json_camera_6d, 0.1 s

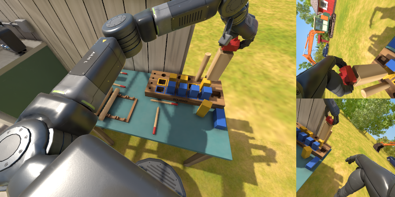R 495 75 262, 8 45 89, 26 -87 42, 96, tips 15 -12 123, 23 106 124, 6 106 125, -10 40 67, -21 39 60. L 346 -227 464, 18 4 98, -97 -19 18, 49, tips 15 -13 124, 24 -77 125, 6 -77 125, -10 -43 56, -22 -42 51. Base. Head 31 50. Camera 605, -4 -60 -80
{"right": {"position": [0.495, 0.075, 0.262], "rotation": [-0.962, -0.201, 0.187, 0.263, -0.870, 0.416], "gripper": 0.096, "thumb": [0.015, -0.012, 0.123], "index": [0.023, 0.106, 0.124], "middle": [0.006, 0.106, 0.125], "ring": [-0.010, 0.040, 0.067], "little": [-0.021, 0.039, 0.060]}, "left": {"position": [0.346, -0.227, 0.464], "rotation": [-0.192, 0.981, -0.005, -0.966, -0.188, 0.180], "gripper": 0.049, "thumb": [0.015, -0.013, 0.124], "index": [0.024, -0.077, 0.125], "middle": [0.006, -0.077, 0.125], "ring": [-0.010, -0.043, 0.056], "little": [-0.022, -0.042, 0.051]}, "base": [0.000, 0.000, 0.000], "head": [0.534, 0.876]}

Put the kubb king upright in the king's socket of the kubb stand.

{"right": {"position": [0.494, 0.076, 0.262], "rotation": [-0.962, -0.201, 0.186, 0.263, -0.871, 0.416], "gripper": 0.096, "thumb": [0.015, -0.012, 0.123], "index": [0.023, 0.106, 0.124], "middle": [0.005, 0.106, 0.125], "ring": [-0.010, 0.040, 0.067], "little": [-0.021, 0.039, 0.060]}, "left": {"position": [0.392, -0.198, 0.467], "rotation": [-0.190, 0.982, -0.001, -0.965, -0.186, 0.184], "gripper": 0.034, "thumb": [0.016, -0.040, 0.119], "index": [0.023, -0.064, 0.123], "middle": [0.006, -0.064, 0.122], "ring": [-0.010, -0.043, 0.056], "little": [-0.022, -0.042, 0.051]}, "base": [0.000, 0.000, 0.000], "head": [0.533, 0.876]}
